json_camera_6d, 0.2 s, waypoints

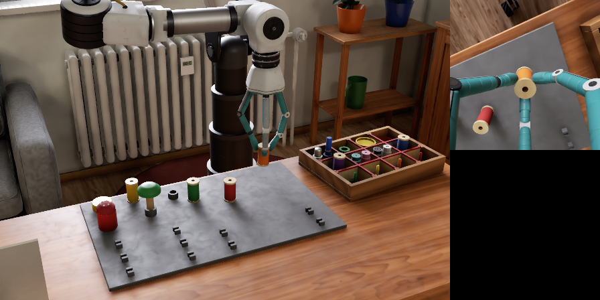R 90 -5 1315, 1 89 46, 87 22 -45, 22, tips 0 -17 198, 15 9 199, -16 9 199. Base. Camera 1534, -1 -89 -46
{"arm": {"position": [0.090, -0.005, 1.315], "rotation": [0.502, -0.401, 0.767, 0.865, 0.223, -0.450], "gripper": 0.022, "thumb": [0.000, -0.017, 0.198], "index": [0.015, 0.009, 0.199], "middle": [-0.016, 0.009, 0.199]}, "base": [0.000, 0.000, 0.000]}

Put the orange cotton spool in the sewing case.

{"arm": {"position": [0.190, -0.035, 1.306], "rotation": [0.501, -0.390, 0.773, 0.866, 0.217, -0.451], "gripper": 0.008, "thumb": [0.000, -0.007, 0.195], "index": [0.000, 0.000, 0.193], "middle": [-0.003, 0.001, 0.195]}, "base": [0.000, 0.000, 0.000]}
